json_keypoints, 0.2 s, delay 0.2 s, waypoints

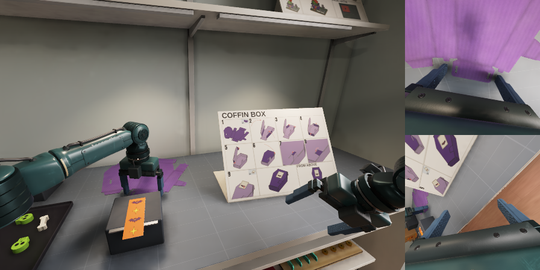R 468 -239 911, 46 40 -79, -21 -82 -54, 110. L 611 228 854, 1 0 -100, -6 -100 0, 110. Base. Head 3 19. Camera 122 5 1225, 95 5 -32, 5 -100 0
{"right": {"points": [413.4, -287.7, 1006.5, 482.1, -186.2, 946.4, 454.8, -292.4, 876.5]}, "left": {"points": [610.1, 228.1, 973.8, 607.6, 163.1, 853.8, 615.2, 292.9, 853.8]}, "base": [0.0, 0.0, 0.000], "head": [0.049, 0.330]}

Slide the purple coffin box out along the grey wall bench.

{"right": {"points": [413.6, -287.5, 1006.4, 482.3, -186.1, 946.2, 454.9, -292.3, 876.4]}, "left": {"points": [610.9, 228.0, 971.1, 608.0, 165.4, 851.2, 615.3, 290.4, 851.1]}, "base": [-0.4, 0.0, 0.000]}
